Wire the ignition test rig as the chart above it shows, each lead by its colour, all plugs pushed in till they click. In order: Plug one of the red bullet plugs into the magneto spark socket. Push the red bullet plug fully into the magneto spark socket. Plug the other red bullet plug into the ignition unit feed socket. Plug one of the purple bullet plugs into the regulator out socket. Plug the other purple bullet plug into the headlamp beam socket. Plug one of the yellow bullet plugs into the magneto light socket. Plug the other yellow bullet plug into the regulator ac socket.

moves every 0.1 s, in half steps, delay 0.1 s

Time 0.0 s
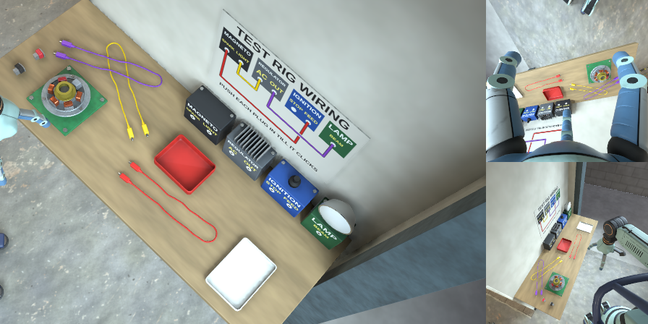C568 R426773353500600500496500600142t500418647i571541647m429541647e340706341

hold
B503499500
B511495500
B522489500
B532484499
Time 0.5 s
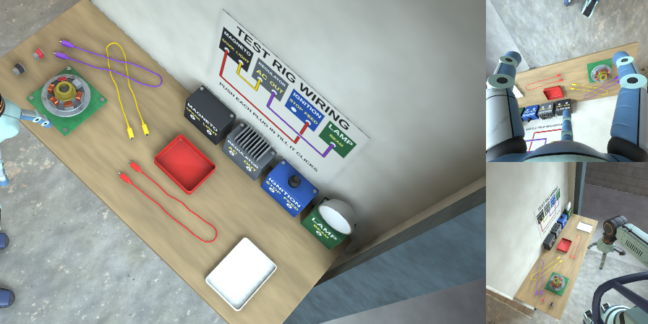C568 R428773352500600499496501600142t500418647i571541647m429541647e342706341

B541480499
B549477500
B554474500
B557472499
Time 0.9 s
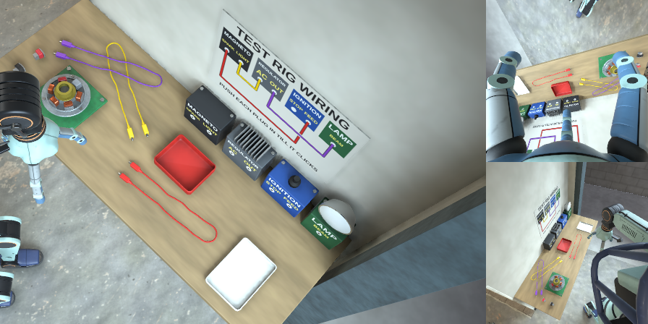C568 R451773342500600499497501600142t500418647i571541647m429541647e365706330

B558471499
B557473499
B553475499
B549477499
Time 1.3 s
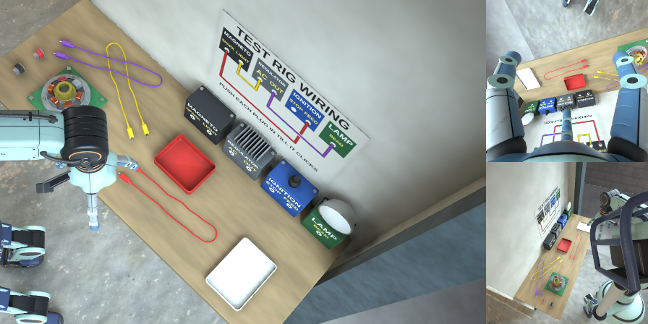C568 R474773331500600500497500600142t500418647i571541647m429541647e385706321

B540480500
B532484500
B523489500
B512495500
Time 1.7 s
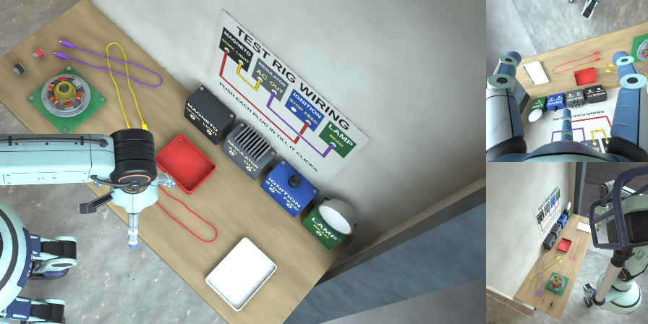C568 R492773323500600500497500600142t500418647i571541647m429541647e404706313

hold
hold
hold
hold
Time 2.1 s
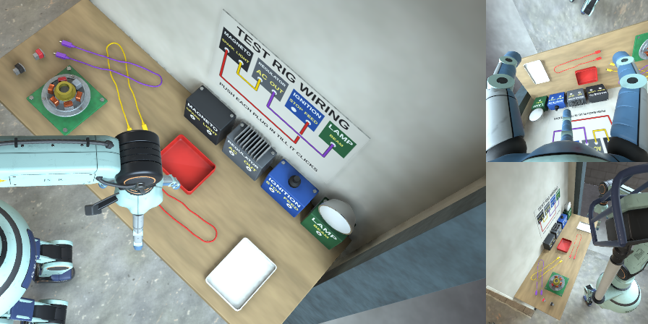C568 R492773323500600499497501600142t500418647i571541647m429541647e407706312

hold
hold
hold
R498512507503500503500t500502500i499500500m501500500
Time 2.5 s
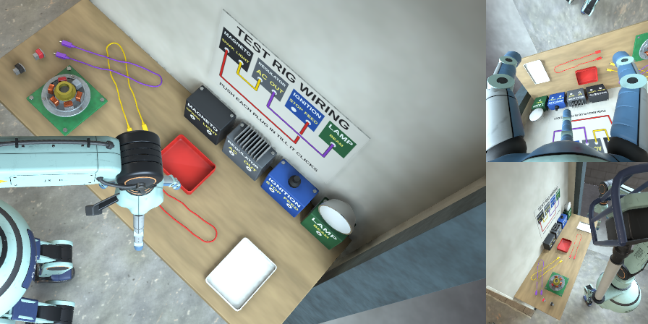C568 R493773323500600500497500600142t500418647i571541647m429541647e407706312

R498528513505500507500t500506502i492495503m508495503
R499546522508498512500t500504500i496498500m504498500
R496562529512498517500t500509499i492496499m508496499
R496576536514500521500t500509499i493496498m507496498
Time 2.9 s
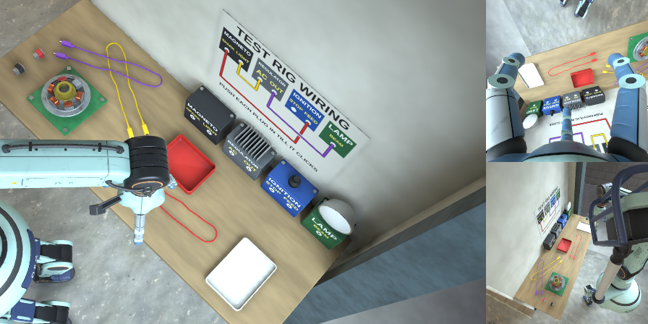C568 R492781326493600504496495600135t500423647i565538648m435538648e410706312

R493584541517500524500t500509499i492495499m508495499
R494590543518502526500t500507500i491494500m509494500
R494592543518502526500t500506500i490494500m510494500
R494590543518504526500t500506500i490494500m510494500
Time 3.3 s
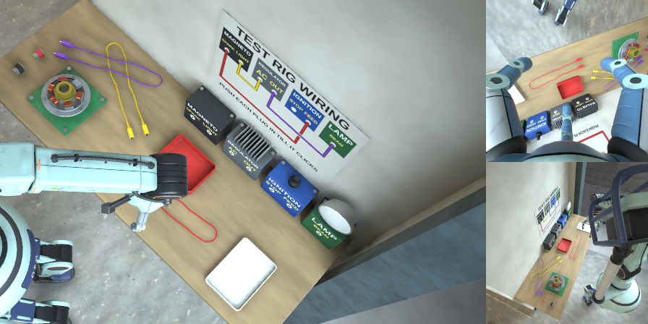C568 R490800336475595516499483599111t500435647i554531647m446531647e423708314

R492590543515506524500t500507500i490494500m510494500
R494590543514506522500t500507500i490494500m510494500
R494590543514506522500t500508500i490494500m510494500
R492592543514508522500t500508500i490494500m510494500
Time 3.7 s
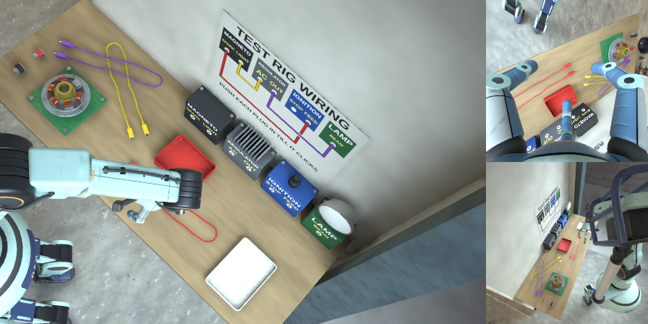C568 R488820346458586528507472596086t500443647i542524647m458524647e441714317

R491590541512510521500t500509500i489494500m511494500
R493584539511510519500t500509500i489494500m511494500
R495580534510508516500t500512500i489494500m511494500
R495574527507508513500t500512500i489494500m511494500
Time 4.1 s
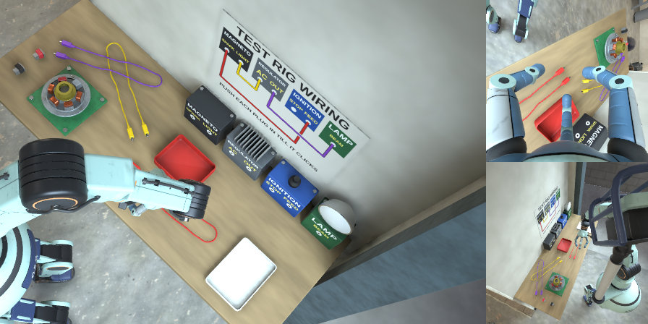C568 R486841356446575539519466592056t500457647i528516647m472516647e463729322

R497566520505506509500t500512500i495497500m505497500
R497562516504504505500t500512500i495497500m505497500
R497560510501504504500t500512500m503498500
R499548504t500506498i491495496m509495496
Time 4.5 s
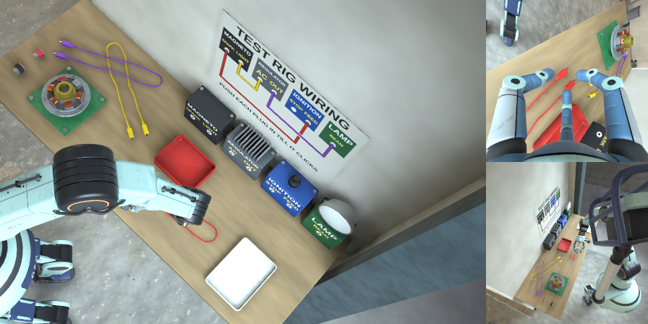C568 R485855360443570543524465590034t500473647i521512647m479512647e472739324

R500534500t500514494i479488489m521488489
R500516500t500503499i496498499m504498499
Rt500509498i493496497m507496497
Rt500496504i511507506m489507506
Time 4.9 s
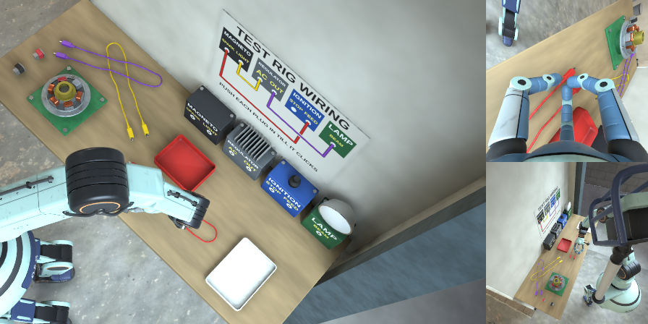C568 R485859360443570543525465590011t500481644i509505642m491505642e475742324

Rt500496503
Ri509505504m491505504
R506502498
R509502497499500498500
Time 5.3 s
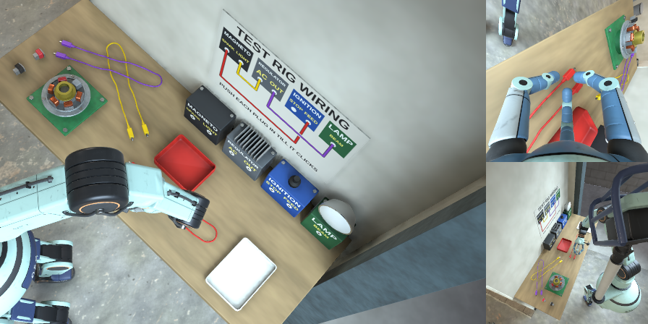C568 R485859360444571543525465590026t500478647i518511647m482511647e475742324

R508502497
hold
hold
hold
R494504513
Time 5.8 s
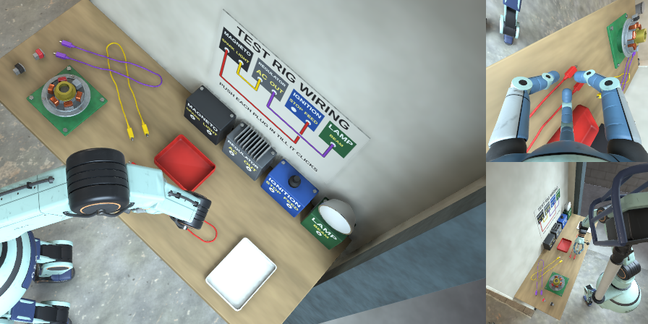C568 R486860359444571543524465590027t500478647i519511647m481511647e475742324

R485510524
R479516531501502502500
R479520531
R484522521
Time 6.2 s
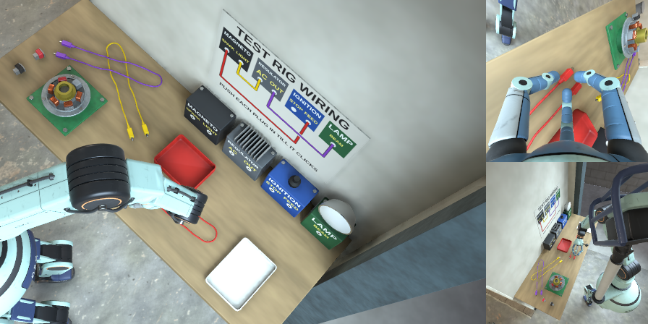C568 R484862364444571543525465590027t500478647i519511647m481511647e475743327

R493522509
R497514503
hold
hold
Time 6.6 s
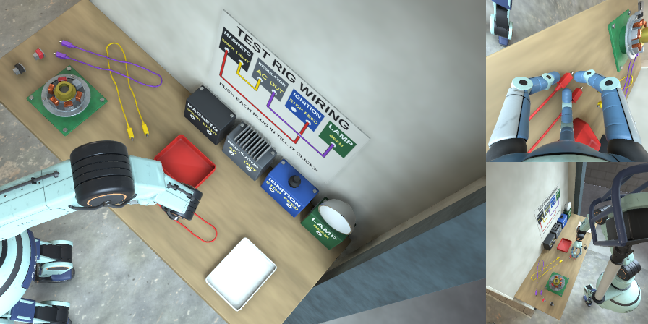C568 R481865366444570543526465590026t500479646i519511647m481511647e476745329

Rt500502499i495497498m505497498
R502504499t500510496i486492493m514492493
R502506499t500520490i474485484m526485484
R500506500t500527484i469482474m531482474
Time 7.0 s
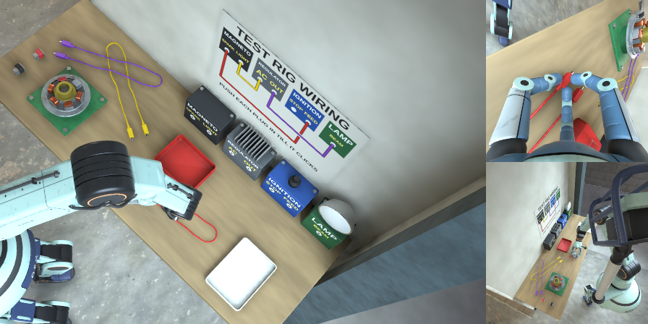C568 R482866366444571543526465590006t500486644i506503640m491508643e477745329

Rt500519489i484490488m521485483
R500502500t500515491i491495495m519485485
Rt500518489i490495495m523482481
Rt500522486i486492491m527480475
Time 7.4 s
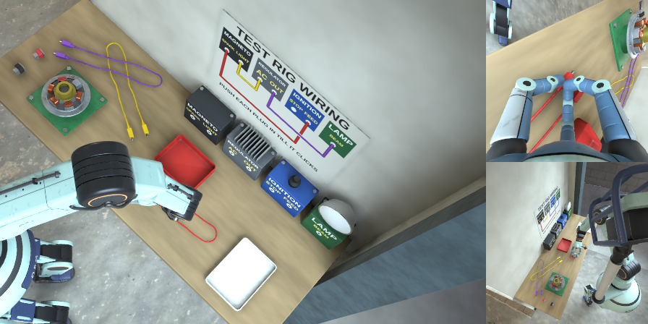C568 R482866366444570544526465590002t500487643i502501637m491508643e477746329

Rt500523485m527479474
hold
Ri486493491
hold
Rm527478473
R500500500
R500488500i487494492m526477473
R500472500502502499500
R499454498504512499500t499519488i493498497m521479479
R497444499504524499500t499515491i498501501m518481483
